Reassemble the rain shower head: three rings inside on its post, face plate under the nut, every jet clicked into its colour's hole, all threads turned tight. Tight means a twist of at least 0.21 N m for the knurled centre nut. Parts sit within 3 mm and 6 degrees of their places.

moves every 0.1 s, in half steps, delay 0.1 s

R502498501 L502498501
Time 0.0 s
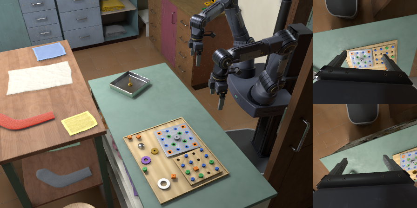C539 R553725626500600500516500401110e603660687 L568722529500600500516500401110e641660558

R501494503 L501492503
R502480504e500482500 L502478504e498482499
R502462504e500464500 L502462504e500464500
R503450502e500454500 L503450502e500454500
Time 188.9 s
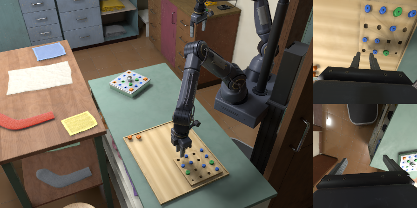C539 R562712685500600500433500426110e640648684 L526770487500600500544500410027e543669550

L513522475
L504512493
hold
hold
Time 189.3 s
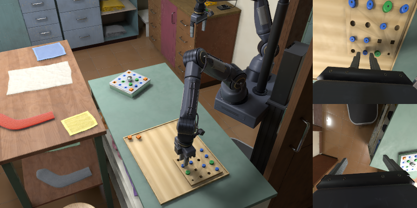C539 R562712685500600500433500426110e640648684 L529775480500600500544500410027e542674545

hold
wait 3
L502506501
L503512499
L503520499
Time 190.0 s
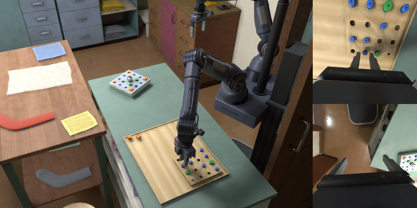C539 R562712685500600500433500426110e640648684 L529776480500600500545500410027e542675544

L503524499
L503522499
L504516499
hold
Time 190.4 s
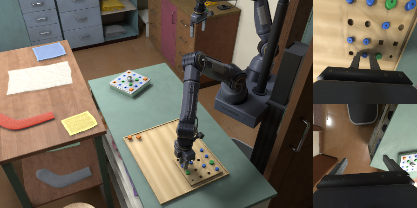C539 R562712685500600500433500426110e640648684 L529780479500600500545500410027e541677543

hold
L502498501
L502498501500500500473
hold
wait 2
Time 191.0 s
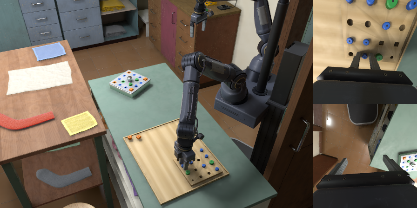C539 R562712685500600500433500426110e640648684 L529781480500600500545500410027e540677543

hold
hold
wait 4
L502494501
L502490501
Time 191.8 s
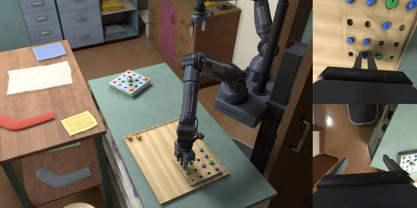C539 R562712685500600500433500426110e640648684 L529781480500600500545500410015e540677543

L502484501
L502480501
hold
L503494499
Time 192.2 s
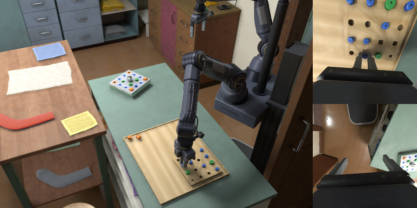C539 R562712685500600500433500426110e640648684 L529778480500600500545500410015e541676544

hold
hold
L503486503
L502472507e502488513
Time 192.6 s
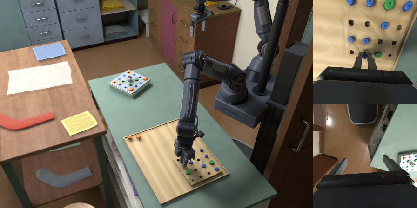C539 R562712685500600500433500426110e640648684 L529778480500600500545500410015e542675544

L494454525500498500500e505472529
L485448550502496501500e511458544
L476454576500494500500
L470474595500494500500
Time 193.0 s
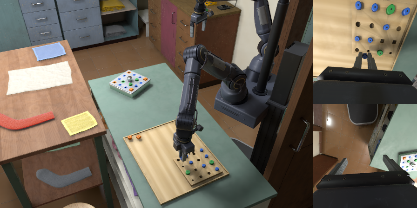C539 R562712685500600500433500426110e640648684 L527769487500600500546500411015e544667553

L464488606500492500500
L463496610500492500500
L465498609500490500500
L466498607502490501500
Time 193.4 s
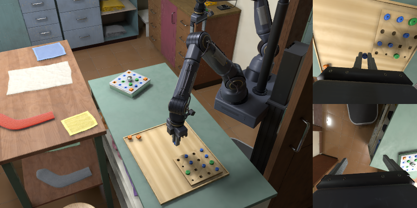C539 R562712685500600500433500426110e640648684 L520767506500600499551500414015e547660562

L465498609502490501500
L465498609500488500500
L465498609501488498500e505490554
L464498608500488500500e502494556
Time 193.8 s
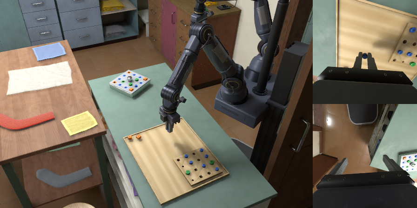C539 R562712685500600500433500426110e640648684 L511767531500600500558500419015e551655575

L464498608502488501500e500496555
L465498609502488501500
L465498609502488501500
L465498609500488500500
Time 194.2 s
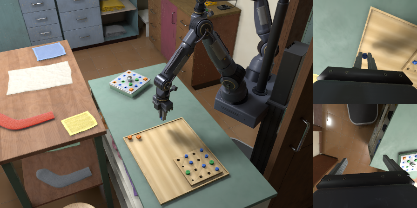C539 R562712685500600500433500426110e640648684 L503767554500600500565500424015e551654587

L464498608500488500500
L464498608500488500500
L464498608502488501500
L466498607502490501500
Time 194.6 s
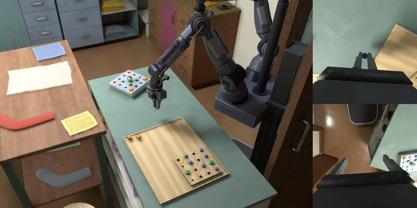C539 R562712685500600500433500426110e640648684 L496767573500600500570500429015e550656596

L467498605500490500500
L465498611500490500500
L465498609499490502500e497532566
L464498606501492503500e495534564
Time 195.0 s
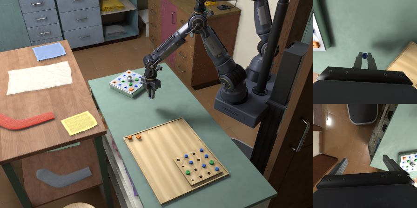C539 R562712685500600500433500426110e640648684 L488767596501600500576499435015e549660609

L465498604502492501500
L464498608502492501500
L465500609
L467500605500498500500
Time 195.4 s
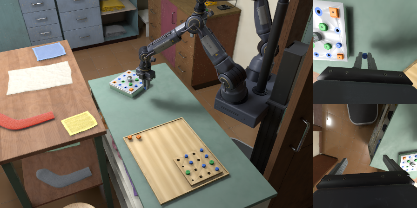C539 R562712685500600500433500426110e640648684 L480767618500600500580500440015e548668621

L470508595
L473516580
L483522551
L494522525
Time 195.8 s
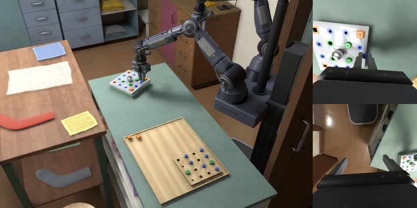C539 R562712685500600500433500426110e640648684 L473768639500600500580499440015e545678629

L499512508
hold
hold
hold
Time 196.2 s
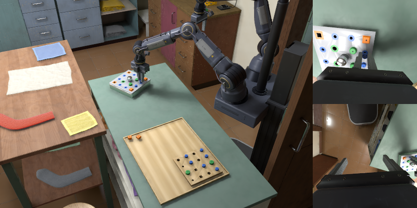C539 R562712685500600500433500426110e640648684 L472772642500600500580500440015e543681631

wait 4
L503504499
L503512499
L503518499
L503518499
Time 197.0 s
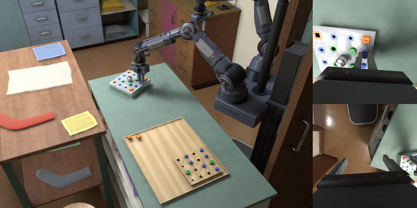C539 R562712685500600500433500426110e640648684 L472773642500600500580500440015e543682631

L503522499
L503528499
L501532496
L501536496
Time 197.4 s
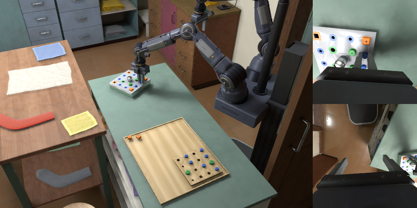C539 R562712685500600500433500426110e640648684 L472775642500600500580501440015e542683631

L501530496
hold
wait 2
L503518497
L503512497
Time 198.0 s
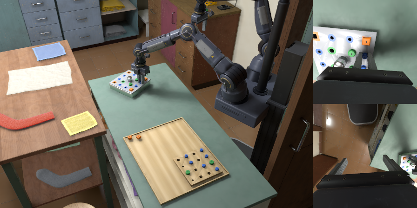C539 R562712685500600500433500426110e640648684 L472776642500600500580500440015e542684631

L503504497
L503496497
hold
hold
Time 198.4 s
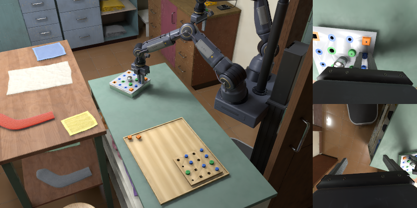C539 R561712685500600500433500426110e640648684 L472776642500600500580500440015e543683631

hold
hold
L503494499500500500512
hold
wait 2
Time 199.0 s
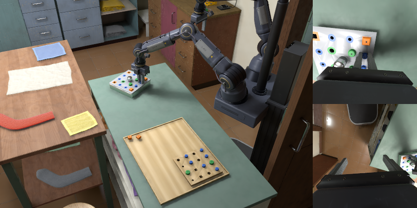C539 R562712685500600500433500426110e640648684 L472776642500600500580500440015e543683631

L503496499
hold
hold
hold
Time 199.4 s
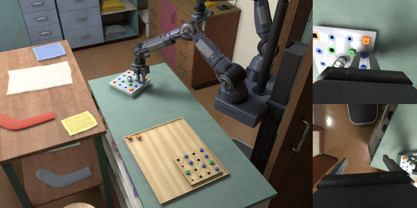C539 R562712685500600500433500426110e640648684 L472775642500600500580500440027e543683631

L503498499
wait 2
L503484499
L503472497e508494503
L511468485
L522476467
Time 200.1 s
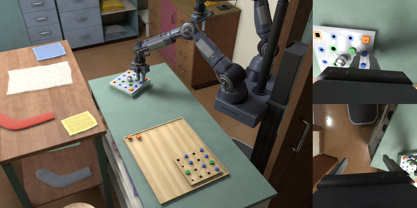C539 R562712685500600500433500426110e640648684 L472772642500600500580500440027e543682631

L535482440500502500500
L548490419500504500500
L557494407500506500500
L559496402500506500500
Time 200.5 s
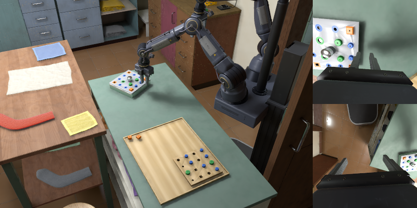C539 R562712685500600500433500426110e640648684 L480769628500600501579500439027e548673627

L559498402498508499500
L559498402498508499500
L559498400500510500500e517460451
L559498400500510500500e516464446
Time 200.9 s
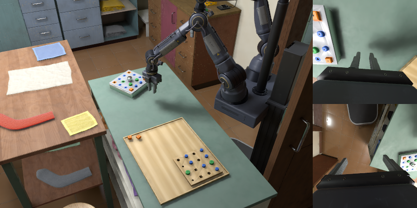C539 R562712685500600500433500426110e640648684 L492769608500600500576500434027e552662616

L559498400500510500500e515468444
L559498402498510499500e514470439
L559498400498510499500e513472435
L559498402500510500500e514476433
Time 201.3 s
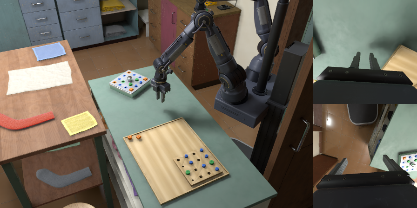C539 R562712685500600500433500426110e640648684 L505769584500600500570500428027e556653600

L559500402500510500500e516478434
L561500400498510499500
L559498402498510499500
L559498400500512500500
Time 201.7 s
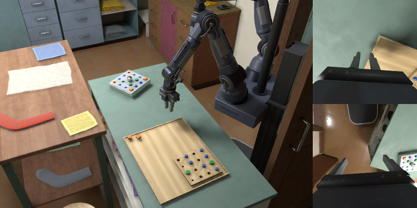C539 R562712685500600500433500426110e640648684 L517769563500600500564500423027e560648585

L558498403500512500500
L558498403498510499500
L559498402498510499500
L558498403500510500500
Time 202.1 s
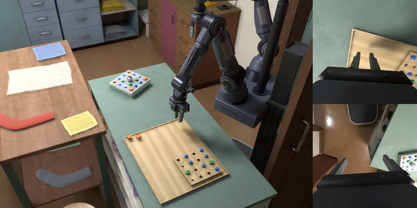C539 R562712685500600500433500426110e640648684 L528769546500600500558500419027e564647575

L559498402500510500500
L559500400500510500500
L559500402498510499500
L559500402498510499500
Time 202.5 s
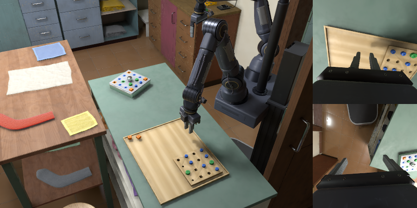C539 R562712685500600500433500426110e640648684 L541769522500600500552500414027e563649565

L559498402500508500500
L562498398500508500500
L560498402499508502500
L560500402497506501500
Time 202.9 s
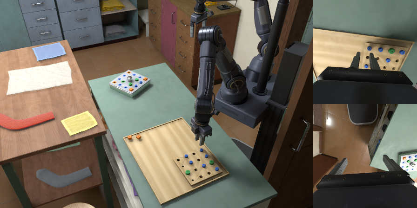C539 R562712685500600500433500426110e640648684 L551769504500600501547501412027e558653559

L561500400498504499500
L558502403e473552436
L555510411e480556434
L546518425
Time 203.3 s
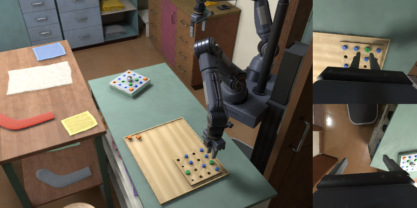C539 R562712685500600500433500426110e640648684 L563770484500600500545500411027e553662547

L531522451
L517520476
L507514492
hold
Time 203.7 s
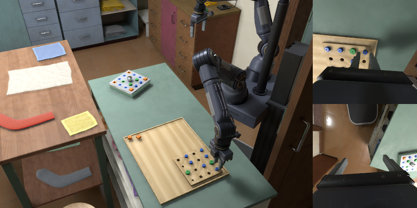C539 R562712685500600500433500426110e640648684 L568775475500600500545500411027e551671537

hold
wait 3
L501498503
hold
hold
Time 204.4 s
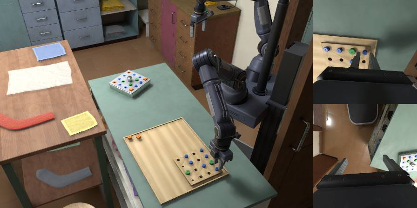C539 R562712685500600500433500426110e640648684 L568775475500600500545500411027e551671537

hold
L504506501
L504514501
L502522501
L503524499
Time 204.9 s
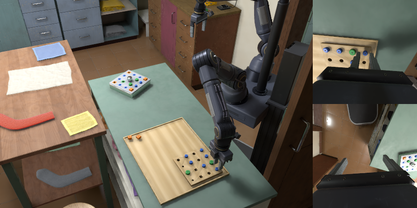C539 R562712685500600500433500426110e640648684 L568777475500600500545500411027e551673536

L502522501
L502514501
L502506501
hold
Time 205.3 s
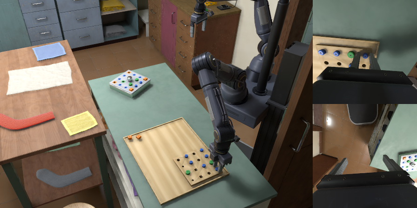C539 R562712685500600500433500426110e640648684 L568781475500600500545500411027e550675534

hold
L502498501500500500473
hold
hold
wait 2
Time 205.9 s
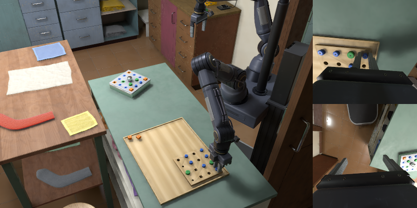C539 R562712685500600500433500426110e640648684 L568781475500600500545500411015e550675534

L502500501
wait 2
L502496501
L502490501
L502484501
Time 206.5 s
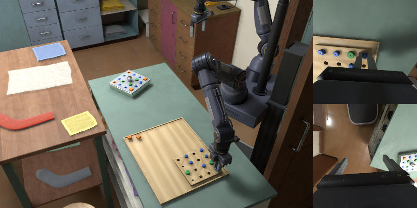C539 R562712685500600500433500426110e640648684 L568780475500600500545500411015e550674535

L502480501
L502486501
hold
hold
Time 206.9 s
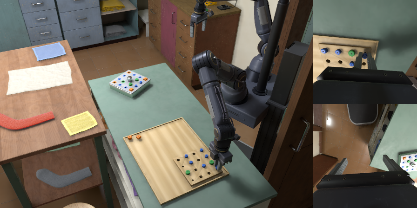C539 R562712685500600500433500426110e640648684 L568778475500600500545500411015e551673536

L502486501
L500472506
L490454524
L478448545500498500500
L466456571500496500500
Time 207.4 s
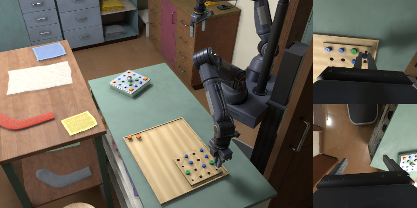C539 R562712685500600500433500426110e640648684 L567773477500600500545500411015e552669539

L455474588502494501500
L447488600502494501500e521450570
L447496602502494501500e527454564
L448498603500492500500e534458556
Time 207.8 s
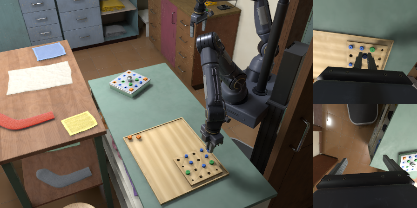C539 R562712685500600500433500426110e640648684 L558766494500600500548500412015e556657553

L450498599500492500500e542462546
L448498603502492501500
L449498601502492501500
L447498600500490500500
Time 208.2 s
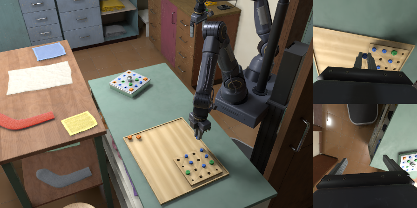C539 R562712685500600500433500426110e640648684 L547766515500600500553500415015e565649563

L447498602500490500500
L447498600502490501500
L449498601502490501500
L449498601500490500500
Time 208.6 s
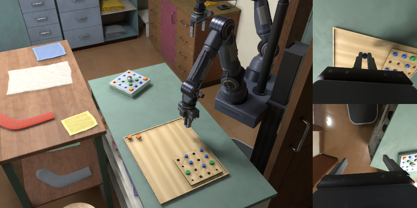C539 R562712685500600500433500426110e640648684 L535766536500600500558500419015e572645566

L448498603500490500500
L449498601501488503500
L449498601501488503500
L450496599502490501500e468508565
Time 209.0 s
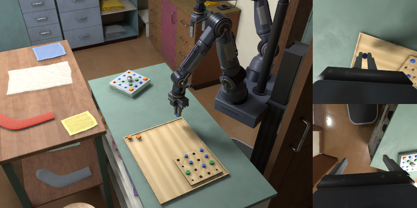C539 R561712685500600500433500426110e640648684 L523767560500600500565500424015e567646575

L450496599500490500500
L450498599500490500500
L450498599502490501500
L450498599502492501500
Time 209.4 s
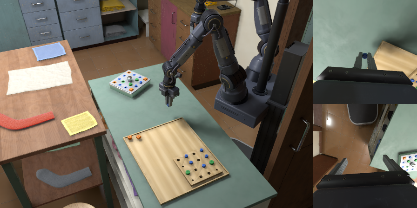C539 R562712685500600500433500426110e640648684 L511766581500600499570499429015e561648591

L447498600502492501500
L447498600499492502500
L447498600499490502500
L450498599502492501500
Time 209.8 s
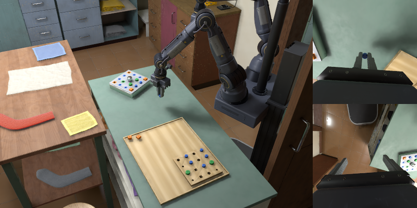C539 R562712685500600500433500426110e640648684 L500766602500600499575499434015e556654605

L449498601502492501500
L450498599502492501500
L447498600500494500500
L447498600500494500500
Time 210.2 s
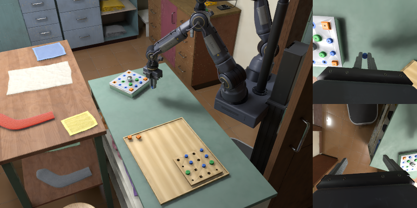C539 R562712685500600500433500426110e640648684 L489766623500600500579500438015e551663617

L447498600
L447500600501498503500
L448502597
L453508590
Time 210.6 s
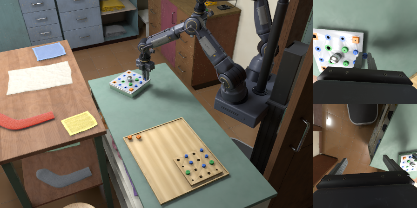C539 R562712685500600500433500426110e640648684 L477766644500600500580500440015e545676627

L460516575
L475522551
L490522524502500501500
L497512508
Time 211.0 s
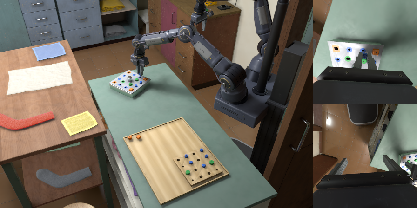C539 R562712685500600500433500426110e640648684 L470770658500600500580500440015e540688631

hold
hold
hold
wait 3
L503504499
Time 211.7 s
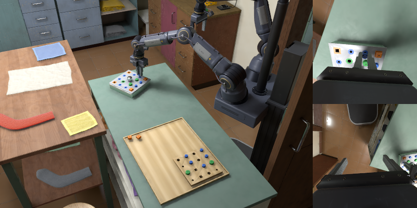C539 R562712685500600500433500426110e640648684 L470771658500600500580500440015e539688631

L504512499
L504518499
L502518501
L503522499
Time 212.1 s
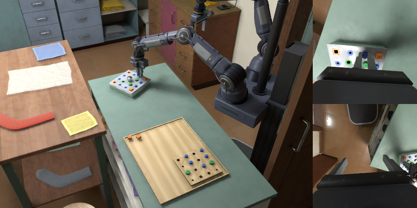C539 R562712685500600500433500426110e640648684 L470774659500600500580500440015e539689632

L501528498
L501532498
L501534498
L501530498
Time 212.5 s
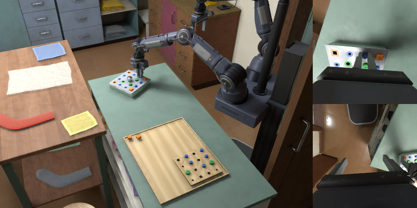C539 R562712685500600500433500426110e640648684 L470775659500600500580500440015e539690632

hold
hold
L501520498
L501512498
L501504498
